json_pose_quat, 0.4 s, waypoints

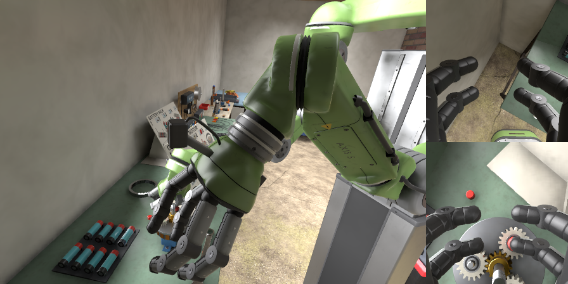R 563 -214 104, 8 -55 -83, -99 -15 0, 27, tips 18 -22 131, 18 21 130, -18 21 131, -18 -22 131. L 620 199 347, 57 0 -82, 0 -100 0, 39, tips 19 28 146, 18 -28 147, -18 -28 147, -18 28 146. Base. Camera 652 404 564, -32 -87 -36, -94 32 8
{"right": {"position": [0.563, -0.214, 0.104], "rotation": [0.192, 0.725, -0.624, 0.220], "gripper": 0.027, "thumb": [0.018, -0.022, 0.131], "index": [0.018, 0.021, 0.130], "middle": [-0.018, 0.021, 0.131], "ring": [-0.018, -0.022, 0.131]}, "left": {"position": [0.620, 0.199, 0.347], "rotation": [0.001, 0.955, 0.000, 0.298], "gripper": 0.039, "thumb": [0.019, 0.028, 0.146], "index": [0.018, -0.028, 0.147], "middle": [-0.018, -0.028, 0.147], "ring": [-0.018, 0.028, 0.146]}, "base": [0.000, 0.000, 0.000]}

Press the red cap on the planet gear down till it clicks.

{"right": {"position": [0.562, -0.213, 0.088]}}
